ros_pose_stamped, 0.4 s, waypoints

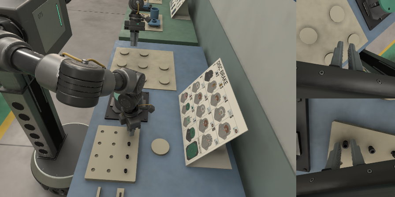R 504 -253 35, 0 0 -100, 49 -87 0, 22. L 450 228 186, 2 -44 -90, -69 -66 31, 12. Base. Camera 583 -790 769, -2 72 -70, 99 9 6
right_pose: {position: {x: 0.5036, y: -0.2531, z: 0.0350}, orientation: {x: 0.968, y: 0.251, z: 0.000, w: 0.001}}
right_gripper: {position: 0.0215}
left_pose: {position: {x: 0.4505, y: 0.2276, z: 0.1865}, orientation: {x: 0.906, y: -0.359, z: 0.092, w: 0.205}}
left_gripper: {position: 0.0123}
base: {forward: 0.0000, left: 0.0000, turn_left: 0.000}

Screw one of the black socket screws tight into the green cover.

right_pose: {position: {x: 0.5038, y: -0.2529, z: 0.0355}, orientation: {x: 0.968, y: 0.251, z: 0.000, w: 0.001}}
right_gripper: {position: 0.0000}
left_pose: {position: {x: 0.4506, y: 0.2275, z: 0.1866}, orientation: {x: 0.906, y: -0.359, z: 0.092, w: 0.205}}
